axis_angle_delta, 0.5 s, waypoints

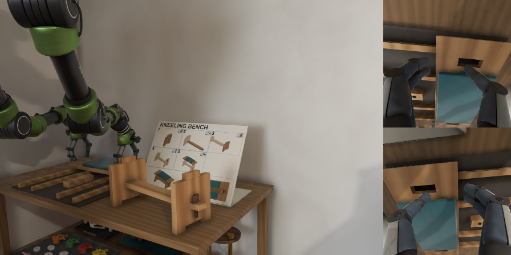R 644 106 823, 0 0 -100, -100 0 0, 65, tips 0 -42 146, 12 41 147, -12 41 147. L 646 427 823, 0 0 -100, 100 0 0, 65, tips 0 42 145, 12 -41 147, -12 -41 147. Base. Camera -372 -891 1169, 83 54 -14, 54 -84 -2

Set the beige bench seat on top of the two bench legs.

right position: 0.1 -0.1 -2.5; gripper: 6.6; thumb: 0.0 0.0 0.0; index: 0.0 0.0 0.0; middle: 0.0 0.0 0.0
left position: -0.1 -0.1 -1.5; rotation: -0.92 0.38 0.00 0.6; gripper: 6.6; thumb: 0.0 0.0 0.0; index: 0.0 0.0 0.0; middle: 0.0 0.0 0.0
base: 0.0 0.0 0.0
